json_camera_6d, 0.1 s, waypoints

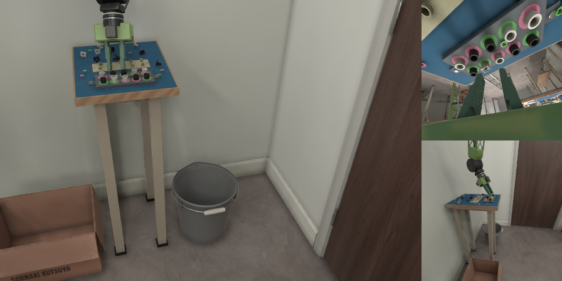R -293 -219 1240, 4 99 11, 100 -4 -1, 31. Camera 1401, 4 -81 -58
{"arm": {"position": [-0.293, -0.219, 1.240], "rotation": [0.011, -0.107, 0.994, 0.999, -0.037, -0.015], "gripper": 0.031}}

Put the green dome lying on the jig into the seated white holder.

{"arm": {"position": [-0.281, -0.223, 1.241], "rotation": [0.202, -0.179, 0.963, 0.979, 0.052, -0.195], "gripper": 0.031}}
